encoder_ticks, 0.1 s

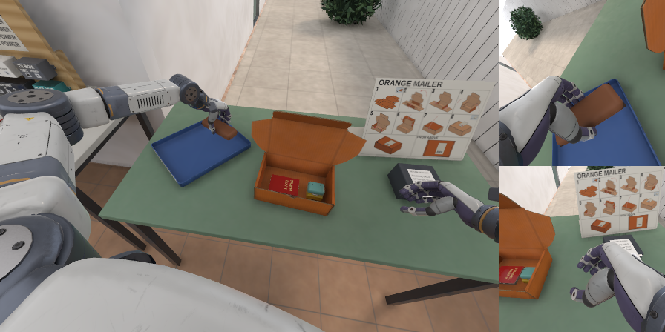R joints 69 76 -88 113 74 -23 59, 529 -241 943, 4 64 -77, 100 -6 0, 39, tips 15 20 124, 21 74 125, 4 74 125, -12 75 122, -27 77 109. L joints 80 61 -94 80 85 -39 2, 645 384 900, 0 0 -100, -95 30 0, 50, tips 16 -9 125, 21 -74 125, 4 -74 125, -12 -73 122, -28 -73 109. Torso joints 703. Base. Head 24 51. Camera 120 31 1409, 58 25 -77, 40 -92 0
2834,2913,1047,3339,2891,1785,2721,39,15,20,124,21,74,125,4,74,125,-12,75,122,-27,77,109,2954,2742,983,2956,3020,1599,2075,50,16,-9,125,21,-74,125,4,-74,125,-12,-73,122,-28,-73,109,703,0,0,2048,2317,2623

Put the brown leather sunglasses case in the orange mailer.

2834,2913,1047,3338,2890,1784,2721,39,15,20,124,21,74,126,4,74,125,-12,76,122,-27,77,109,2956,2814,964,3148,2830,1582,2339,35,15,-32,122,21,-62,123,4,-67,124,-13,-69,121,-28,-72,109,703,0,0,2048,2316,2623
